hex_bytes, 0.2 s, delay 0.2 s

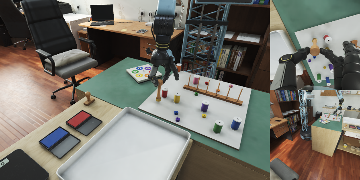R 121 462 770, 0 100 0, 78 0 62, 27, tips 0 -27 175, 30 98 176, 0 23 178, -30 98 176. Base. Camera 1390, -1 56 83, 100 2 0

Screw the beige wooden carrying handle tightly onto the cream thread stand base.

A7193B7B3800800800EC68008008008007ED8048008008008007E780C800800800
